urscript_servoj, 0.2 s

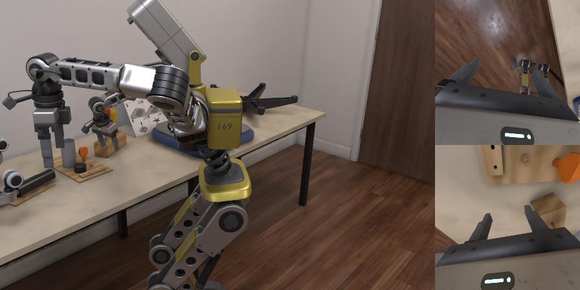R joints 71 73 -92 94 -105 84 -29, 374 -457 758, -16 -21 -97, 80 -60 0, 70. L joints -13 126 24 95 126 -93 18, 388 382 1086, 0 0 -100, 0 -100 0, 110. Torso joints 340. Base. Camera 107 1427 1528, -10 -92 -38, -99 10 2
servoj([1.2335, 1.2724, -1.5991, 1.6470, -1.8312, 1.4619, -0.5018]) # right
rq_move(92) # right
servoj([-0.2343, 2.2073, 0.4183, 1.6621, 2.1966, -1.6224, 0.3213]) # left
rq_move(0) # left
set_torso([0.340])
set_base([0.000, 0.000, 0.0000])

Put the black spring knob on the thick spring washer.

servoj([1.2363, 1.2168, -1.5980, 1.6165, -1.8655, 1.4426, -0.6309]) # right
set_base([0.000, 0.000, -0.0002])
